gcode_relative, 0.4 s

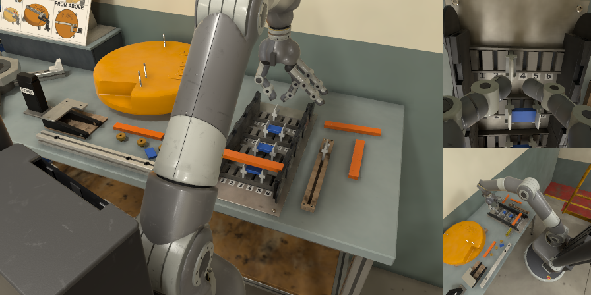R 689 157 104, 4 -7 -100, 24 -97 8, 12, tips 0 -19 175, 30 124 158, 0 16 178, -30 125 157. Base. Camera -173 -279 672, 62 47 -63, 60 -80 0

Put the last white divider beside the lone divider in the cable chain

G91 G1 X-33.9 Y-66.5 Z8.1 A-1.1 B-10.2 C0.6 S15.3
M100 (thumb) 0.0 -1.9 0.1
M100 (middle) 0.0 1.8 0.1
